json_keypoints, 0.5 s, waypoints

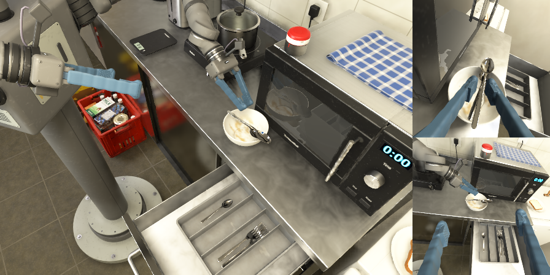R 419 -110 1283, 60 59 -54, 80 -49 36, 124. L 644 157 1035, 69 -44 -57, -42 -89 18, 15. Camera 726 -475 1660, -20 59 -79, 95 31 -1
{"right": {"points": [347.2, -180.8, 1348.3, 362.0, -75.2, 1257.7, 476.8, -145.3, 1309.2]}, "left": {"points": [560.7, 210.4, 1103.4, 636.2, 141.6, 1038.1, 651.0, 172.7, 1031.9]}}

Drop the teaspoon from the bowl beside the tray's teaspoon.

{"right": {"points": [347.2, -180.6, 1348.4, 362.0, -75.1, 1257.7, 476.8, -145.2, 1309.2]}, "left": {"points": [558.6, 247.4, 1086.2, 626.6, 174.0, 1017.7, 647.5, 202.0, 1017.5]}}
